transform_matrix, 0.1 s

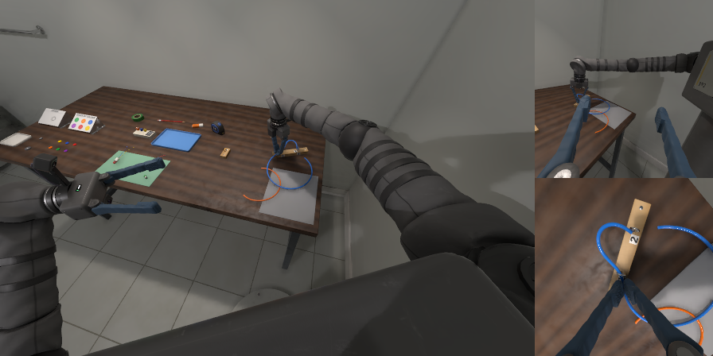R 700 -215 840, 2 -6 -100, -92 -40 0, 1. L 406 180 1083, 5 -100 -7, -100 -6 1, 124. Camera 94 -18 1421, 61 -15 -78, -23 -97 0
right matrix: 0.402 -0.915 0.022 0.700 -0.914 -0.403 -0.058 -0.215 0.062 0.003 -0.998 0.840; gripper: 0.001
left matrix: 0.012 -0.998 0.055 0.406 -0.068 -0.055 -0.996 0.180 0.998 0.008 -0.069 1.083; gripper: 0.124

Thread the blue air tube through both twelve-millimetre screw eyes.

right matrix: 0.470 -0.882 0.026 0.695 -0.880 -0.471 -0.060 -0.207 0.065 0.006 -0.998 0.840; gripper: 0.000
